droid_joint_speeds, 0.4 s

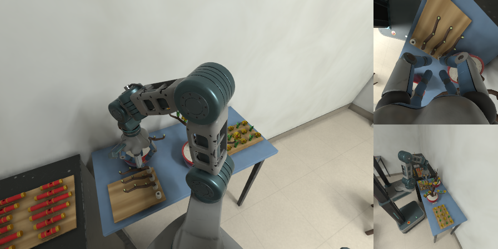R joints 59 -74 0 125 1 55 45, 430 -67 188, 0 -1 -100, 86 -51 0, 31, tips 0 -25 157, 26 0 157, 0 25 157, -25 0 158. Torso joints 592. Base. Head -45 44. Camera -2 105 788, 51 -51 -69, -71 -71 0

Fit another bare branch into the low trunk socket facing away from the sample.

[0.18, -0.51, 0.15, 0.09, 0.01, -0.25, 1.61, 0.80, 0.000, 0.000, 0.000, 0.000, 0.000, 0.000, 0.000, 0.000, 0.000, 0.000, 0.000, 0.000, 0.004, 0.000, 0.000, 0.000, 0.00, 0.00]
